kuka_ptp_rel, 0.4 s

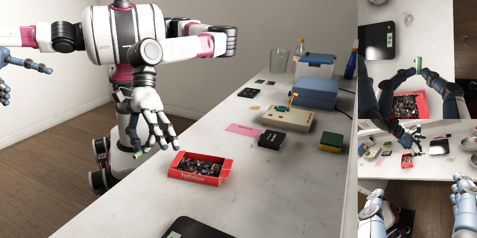R joints 151 84 52 113 136 52 -126, 543 -284 293, 38 75 -54, 83 -53 -16, 126, tips 0 -75 145, 23 74 147, 0 74 147, -23 74 147. L joints 103 15 91 79 -111 -72 104, 718 -9 149, 44 -15 -88, -74 -62 -27, 8, tips 0 16 145, 23 -97 134, 0 -10 146, -23 -91 137. Torso joints 146. Camera 1316 -45 493, -89 20 -42, 23 97 -3

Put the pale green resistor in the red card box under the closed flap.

L: PTP_REL {A1 1.87, A2 7.56, A3 -0.69, A4 6.26, A5 5.84, A6 -0.04, A7 -18.89}
L: GRIP(0.0)
